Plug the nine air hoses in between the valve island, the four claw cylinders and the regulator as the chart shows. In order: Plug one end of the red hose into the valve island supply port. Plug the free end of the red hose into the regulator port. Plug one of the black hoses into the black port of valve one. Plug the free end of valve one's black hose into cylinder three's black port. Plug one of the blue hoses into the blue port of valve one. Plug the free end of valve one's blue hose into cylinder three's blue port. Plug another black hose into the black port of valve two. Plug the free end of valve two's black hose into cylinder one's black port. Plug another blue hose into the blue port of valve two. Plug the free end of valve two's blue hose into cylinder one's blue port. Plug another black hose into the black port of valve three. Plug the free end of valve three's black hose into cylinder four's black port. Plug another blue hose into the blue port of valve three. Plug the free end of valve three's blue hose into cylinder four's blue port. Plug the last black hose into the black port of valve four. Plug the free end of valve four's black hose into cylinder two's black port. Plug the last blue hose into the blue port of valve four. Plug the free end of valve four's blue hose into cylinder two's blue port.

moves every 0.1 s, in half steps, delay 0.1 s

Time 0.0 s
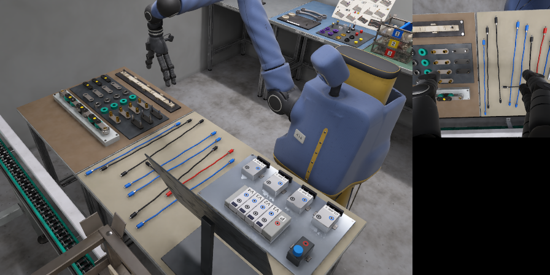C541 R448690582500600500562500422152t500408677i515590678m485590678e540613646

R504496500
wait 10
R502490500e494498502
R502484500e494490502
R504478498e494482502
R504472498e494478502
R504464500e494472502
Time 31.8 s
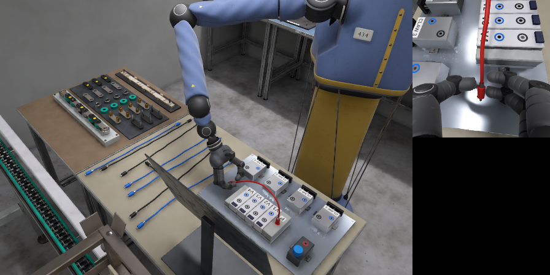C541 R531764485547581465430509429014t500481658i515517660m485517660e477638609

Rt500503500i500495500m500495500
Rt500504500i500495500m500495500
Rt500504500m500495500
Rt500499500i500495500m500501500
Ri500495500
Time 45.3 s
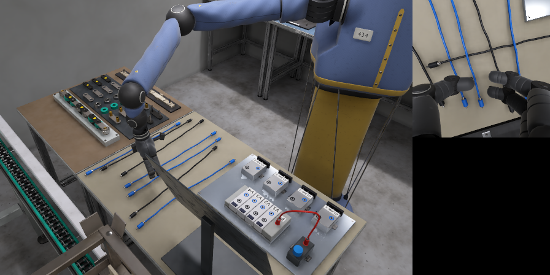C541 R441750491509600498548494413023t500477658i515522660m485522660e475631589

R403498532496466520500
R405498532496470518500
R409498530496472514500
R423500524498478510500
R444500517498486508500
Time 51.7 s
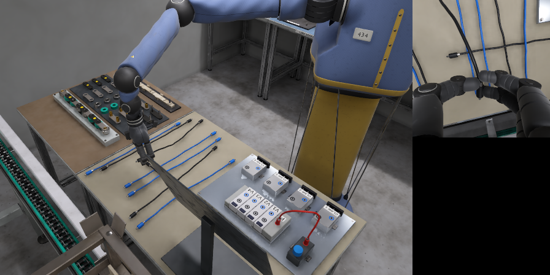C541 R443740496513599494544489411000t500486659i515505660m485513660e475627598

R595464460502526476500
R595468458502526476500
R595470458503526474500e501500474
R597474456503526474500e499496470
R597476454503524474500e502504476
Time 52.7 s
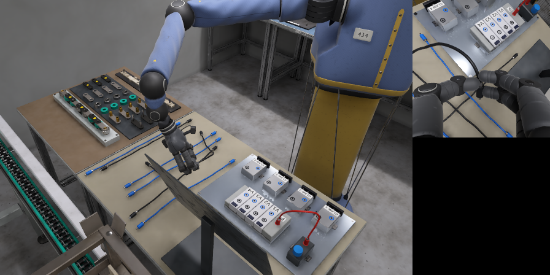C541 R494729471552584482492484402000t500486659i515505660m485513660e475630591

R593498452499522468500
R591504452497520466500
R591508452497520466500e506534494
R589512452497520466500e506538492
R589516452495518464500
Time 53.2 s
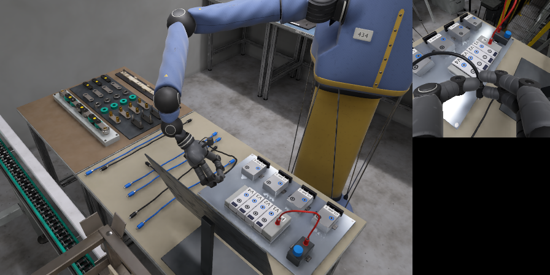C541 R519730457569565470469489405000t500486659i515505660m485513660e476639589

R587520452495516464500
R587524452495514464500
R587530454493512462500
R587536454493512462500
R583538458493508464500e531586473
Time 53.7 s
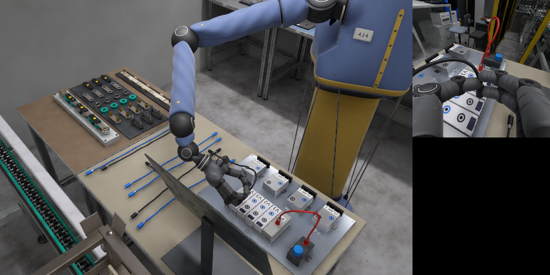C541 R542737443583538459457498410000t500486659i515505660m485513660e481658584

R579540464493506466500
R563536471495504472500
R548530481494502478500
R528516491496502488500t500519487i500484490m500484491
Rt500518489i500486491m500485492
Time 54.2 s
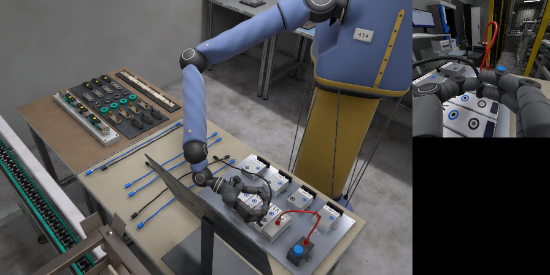C541 R557745436589517457456504411000t500486659i515504660m485513660e489675578

Rt500514491i500488493m500488494
Rt500511494i500491495m500490496
Rt500510494i500492495m500491496
hold
hold
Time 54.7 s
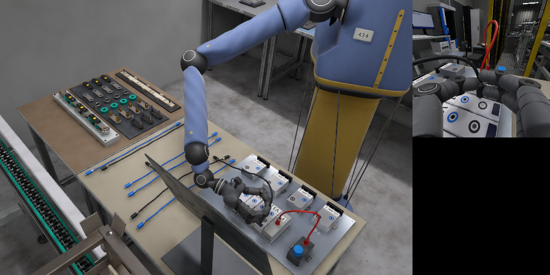C541 R557745436588516456455504411001t500486659i515505661m485513661e489675579

hold
R498500498496500500500
R494504494494500498500
R496508496
R500510498
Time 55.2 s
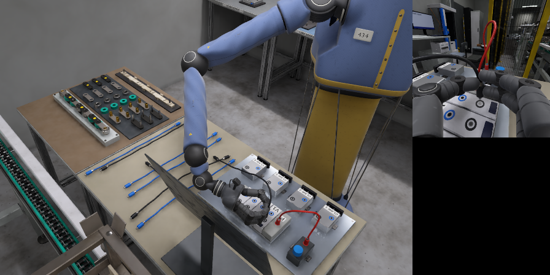C541 R555747435589514456455502411001t500486659i515505661m485513661e490676577

R502510500
R504510502
R502512504
R500514504
R500518502t500512493i500490494m500490495
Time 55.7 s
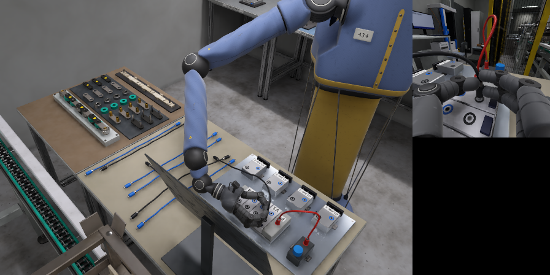C541 R555750435589514456455502411001t500486659i515505661m485513660e491678576

R500522502t500514492i500489493m500488494
R500526504t500516490i500487491m500487493
R500524502t500518489i500486490m500485492
Rt500519487i500484489m500484491
Rt500521486i500483488m500482490
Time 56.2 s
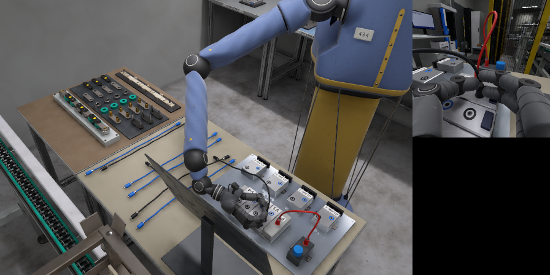C541 R555751435589514456455502411000t500486659i515505661m485513660e491679575

hold
hold
hold
hold
hold
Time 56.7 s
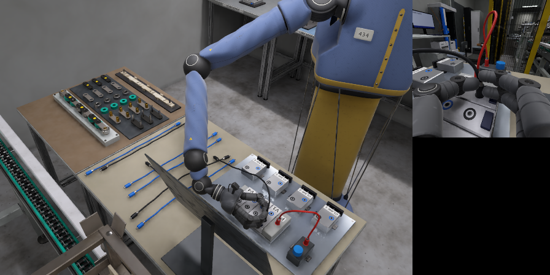C541 R555751435589514456455502411000t500486659i515504661m485513660e491679575

R500520502
R502508502
R504494500
R504492500
hold
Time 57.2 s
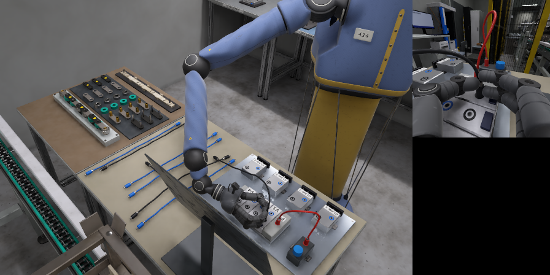C541 R555751435589515456455503411000t500486659i515504661m485512660e491679576

hold
hold
hold
hold
hold
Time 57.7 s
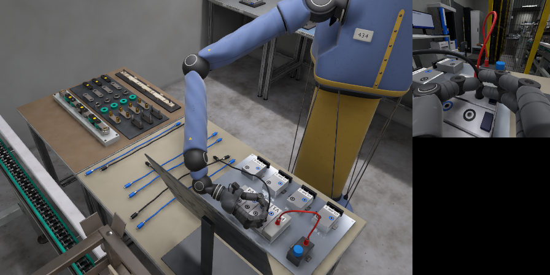C541 R555751435589514456455503411000t500486659i515504661m485512660e491678576

hold
hold
hold
hold
hold
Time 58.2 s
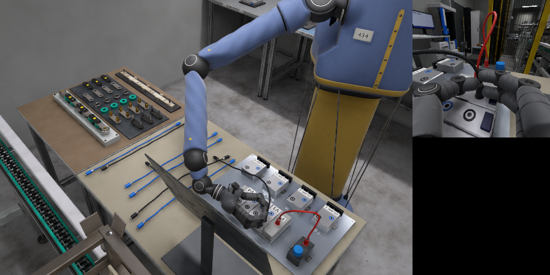C541 R555751435589514456455502411000t500486659i515504661m485512660e491678576

hold
hold
hold
hold
hold
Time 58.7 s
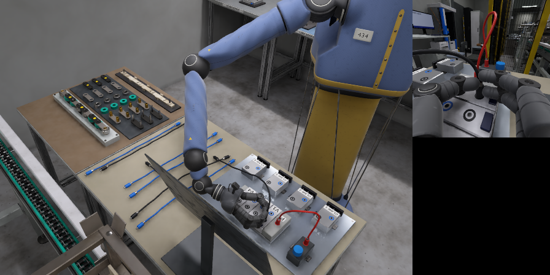C541 R555751435589514456455502411000t500486659i515504661m485512660e491678576

hold
hold
hold
hold
hold
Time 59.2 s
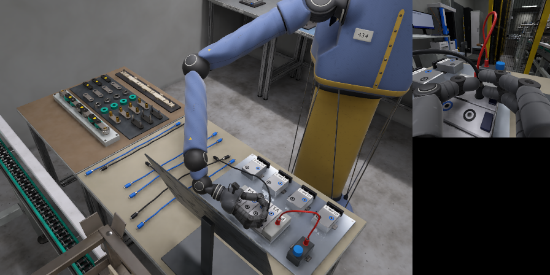C541 R555751435589514456455502411000t500486659i515504661m485512660e491678576

hold
hold
hold
hold
hold
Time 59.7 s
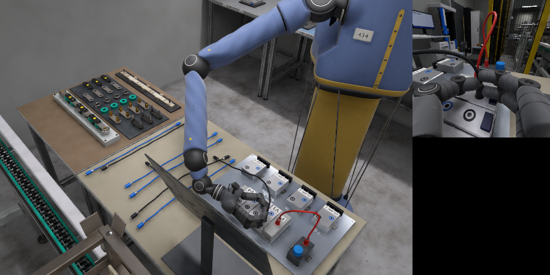C541 R555751435589514456455502411000t500486659i515504661m485512660e491678576

hold
Rt500520486i500484489m500483490
Rt500512492i500494494m500491494
Rt500499498i500509498m500502498
Rt500491501i500517500m500509500
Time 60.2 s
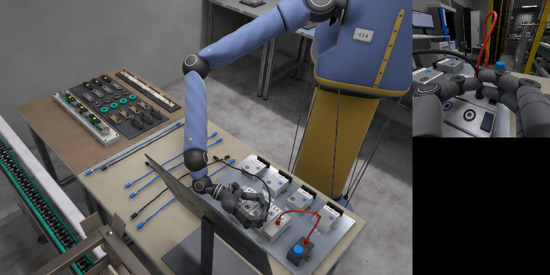C541 R555751435589514456455502411002t500486659i515507660m485513660e491678576

Rt500490501i500516500m500509500
Rt500491501m500508501
Rt500497499i500504500m500503500
Rt500500499
hold
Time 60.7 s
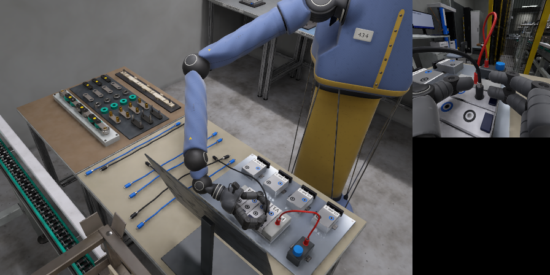C541 R555751435589514456455502411024t500476658i515522660m485522660e491678576

hold
R496496504
R474492515
R453486527502500504500
R443480539508500514500
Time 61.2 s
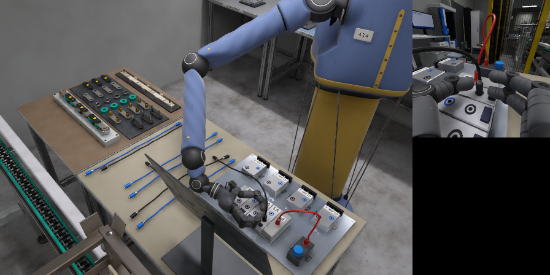C541 R549750438588516456455503411023t500476658i515522660m485522660e489675579

R443472549514502522500
R445466561519502526500
R451466569521504528500
R452466575521504528500
R454470581521506528500
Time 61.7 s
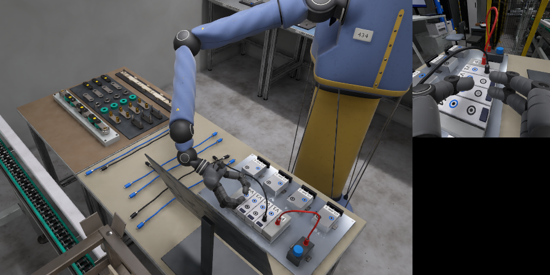C541 R534743455580543458450507413023t500476658i515522660m485522660e480654595

R458476585521506528500
R460480589521508526500
R462484591521508526500
R466490593521508526500
R468496593521510526500
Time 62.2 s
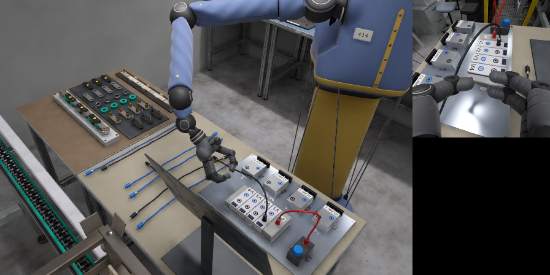C541 R522740480561570463441509420023t500476658i515522660m485522660e477634615

R470500593521512526500
R472504593521512526500
R476508596521510526500
R478514596521512526500
R478518594521512526500
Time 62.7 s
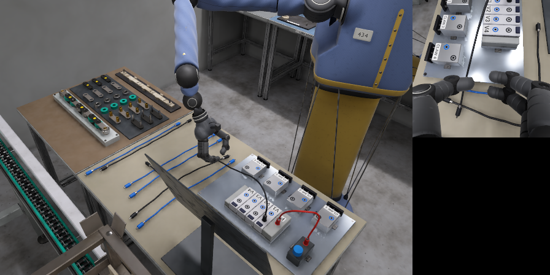C541 R513743507537588472429508430023t500476658i515522660m485522660e479619629

R480520592521512526500
R484522592521512526500
R488526588520512524500
R490526578518510522500
R495522558514506518500
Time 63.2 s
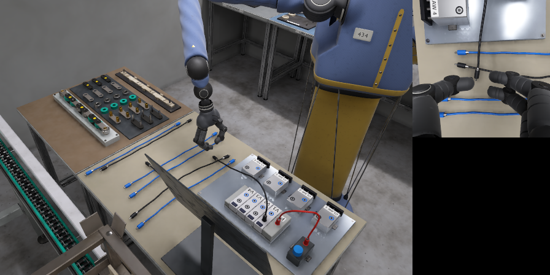C541 R508749529515598485421503439023t500476658i515522660m485522660e480612635

R499516540510504512500
R502508518
hold
hold
hold
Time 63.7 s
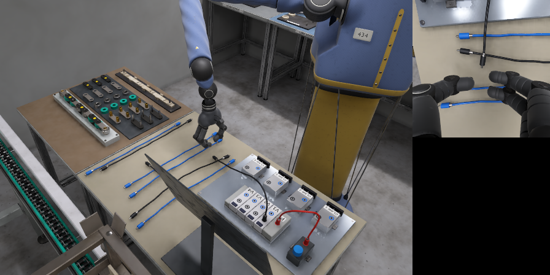C541 R507753536508599490419500441023t500476658i515522660m485522660e480611636

R510512488502502502500
R521528474502506502500
R527542463502506502500
R529548459502506504500
R525548466502506504500
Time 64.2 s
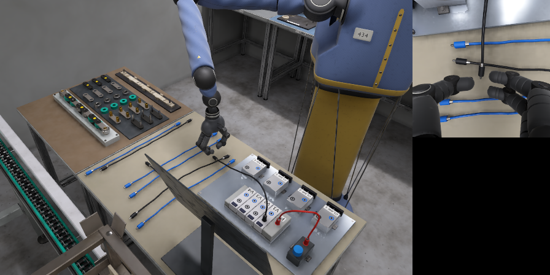C541 R511760530506599491417500444023t500476658i515522660m485522660e479620630

R518544478500504502500e497538466
R514534488
R506524496
R504514502
Rt500499502
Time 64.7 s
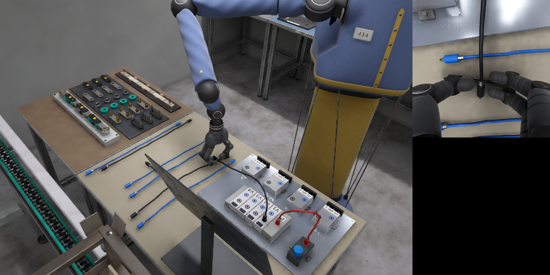C541 R514770525506599492416500446022t500478657i515522660m485522660e478630622

R502506500
Rt500498503
Rt500497504
hold
Rt500501503i500497500m500497500
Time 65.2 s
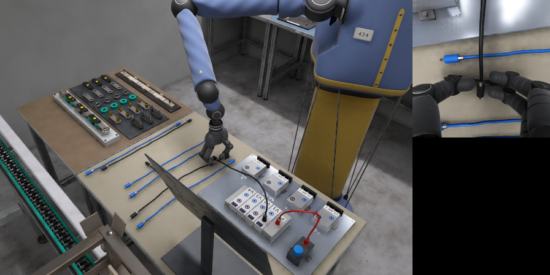C541 R514770525506599492416501446022t500478657i515522660m485522660e478631621

R504506502498502504500t500504502i500495500m500495500
Rt500504501i500495500
R502508500t500503501i500495500m500495500
Rt500502501i500495500m500495500
Rt500502501i500495500m500495500
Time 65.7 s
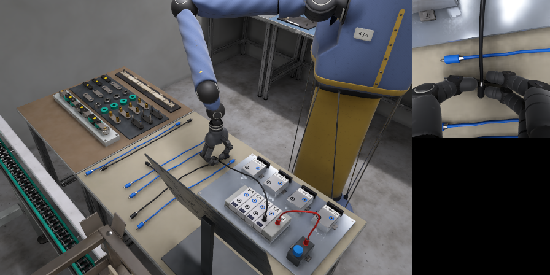C541 R514770525506599492415501447011t500482657i515515660m485516660e478631621

Rt500503501i500495500m500495500
Rt500500501i500495500m500500501
Rt500499501i500495500m500501500
Ri500495500
Ri500495500
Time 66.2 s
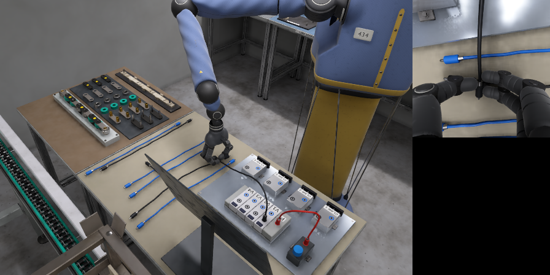C541 R514770525506599492415501447006t500482658i515508660m485514660e478631621

Ri500495500
Rt500503500i500498499m500497499
Rt500509497i500495496m500492496
Rm500493497
Ri500495497m500493497
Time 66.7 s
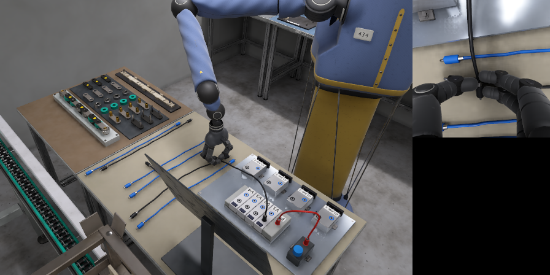C541 R514770525506599492415501447003t500484658i515505659m485513660e478631621

Rt500509497i500495497m500492497
Rt500508497
Ri500494497
R500502500t500509496
R500484500496500502500t500510496i500493496m500492496
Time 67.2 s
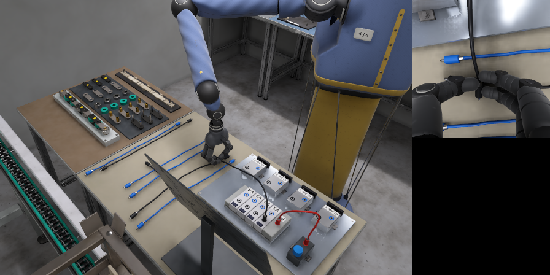C541 R514770525506600492415501447001t500484658i515505660m485512660e478631621

R500464500494500498500
R504460498486500490500t500511495i500492495m500491496
R506468494476502482500t500510495
R506474490470502477500t500511493i500491494m500490495
R506476484470502477500t500512493i500490494m500489494
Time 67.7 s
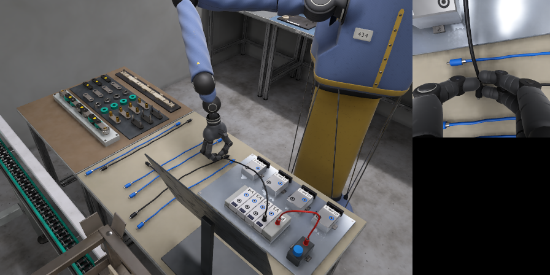C541 R515763523517596477415503447000t500486659i515505660m485512660e479619631

R508476478468502477500
R510478476468502477500t500513492i500489494m500488494
R513478472468502477500
R517476470468504477500t500514492i500489493m500487494
R523476470466504479500t500515491i500488492m500487493
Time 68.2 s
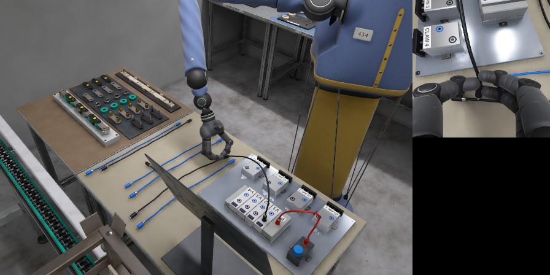C541 R518757515534581452415506448000t500486659i515504660m485512660e481612637

R525476468466506479500m500486493
R527476467466508481500t500516490i500487492m500486492
R531478465466508481500m500485492
R537478463466508483500t500517489
R545478463466510483500i500486491
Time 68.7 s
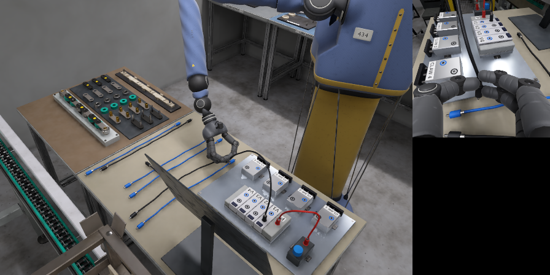C541 R525750505542557429412505452000t500486659i515504661m485511661e480616636

R551476463466514485500t500518488m500484491
R557476461466516487500
R565478461468518487500t500519488i500485490m500483491
R573480461470522489500
R581484464472526491500t500519487i500484489m500482490
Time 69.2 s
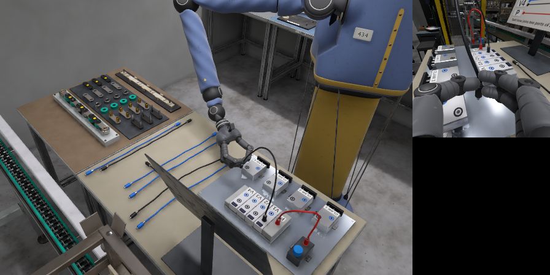C541 R541744493535529411407503464000t500487660i515504661m485511661e480632630

R587488466474528493500t500520486m500482489e511612458
R587500466480530496500e519626450
R585512468484532498500t500521485i500483488m500481488e527636451
R568522477490528498500
R548524487496520498500
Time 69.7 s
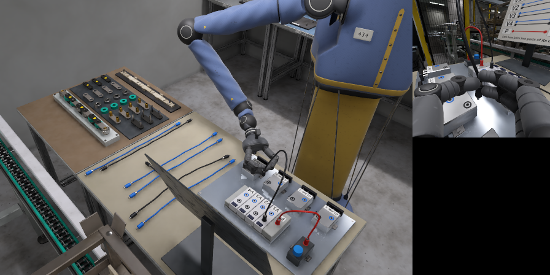C541 R560744484514514402401503487000t500487660i515504661m485511661e483657620

R528516495498510500500
R512504498498504500500
hold
hold
hold
R506498504498500504500
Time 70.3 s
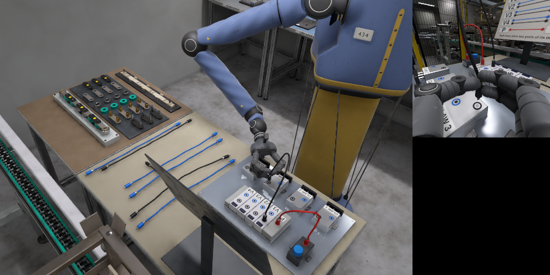C541 R564747483507513401400503493000t500487660i515504661m485512661e488671616

R506498506494500508500
R508500508494500510500
R508502508494500508500
R504504504496500504500
R502508502
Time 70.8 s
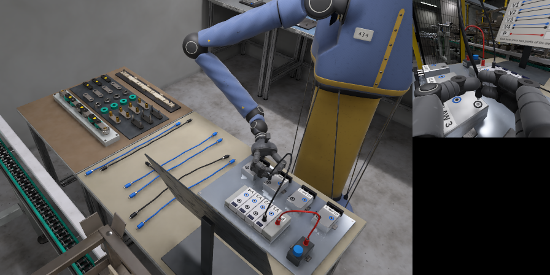C541 R565748484506508401400497493000t500487660i515504661m485512661e489674616

R502510502
R504512502
R504514500
R502514502
R500516504
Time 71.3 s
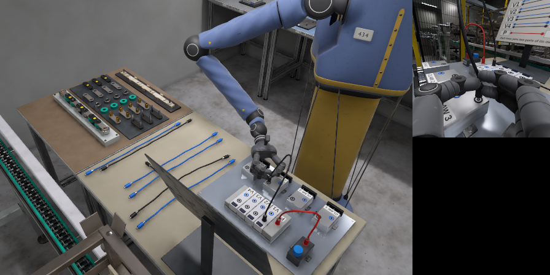C541 R565751484506508401400497493000t500487660i515504661m485512661e490676616

R500520504
R498526506
R498524506
hold
R498524506
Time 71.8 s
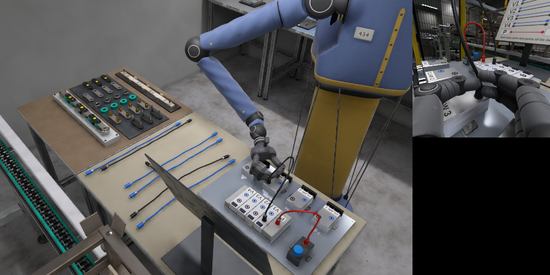C541 R565753485507507400400497493000t500486660i515504661m485511661e491677615

hold
hold
R500508502
R504494500
R504492500
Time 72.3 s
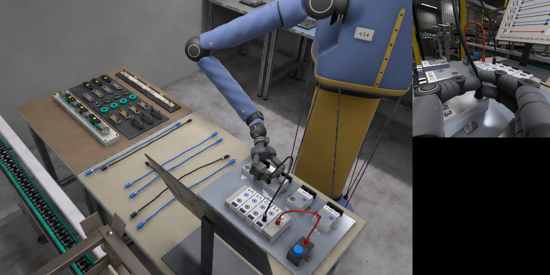C541 R565753485506508401400497493000t500486660i515504661m485511661e491677616

hold
hold
Rt500519486i500486489m500483489
Rt500508493i500498494m500494494
Rt500495499i500513498m500506498
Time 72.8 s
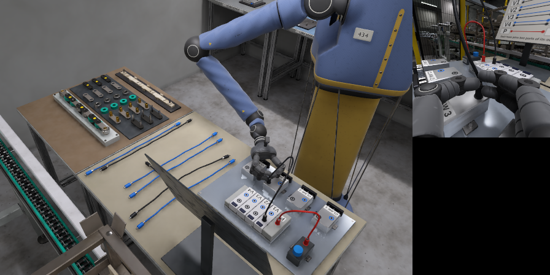C541 R565753484506508401400496493000t500486659i515504660m485511661e491677616

Rt500490499i500517499m500510499
Rt500489501i500517501m500511501
Rt500493500i500509501m500507501
Rt500498500m500502500
Rt500501500
